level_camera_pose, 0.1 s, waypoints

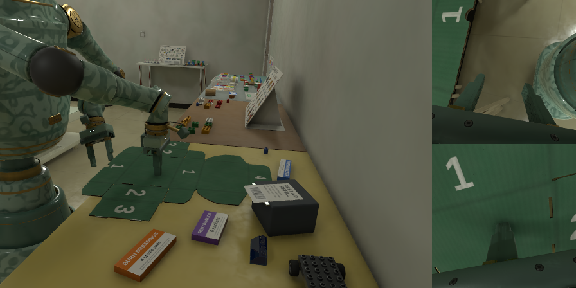R -158 380 809, -1 100 0, -10 -1 -99, 0. L -382 421 960, 29 83 -48, -92 38 10, 60. Base. Camera 1176, 2 33 94, 100 -5 0
R461595452499600500490499401000 L404605490529583452408538510060 B500500500

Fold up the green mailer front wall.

R461597452500600500490500401000 L405605490529583452408538510060 B501500500
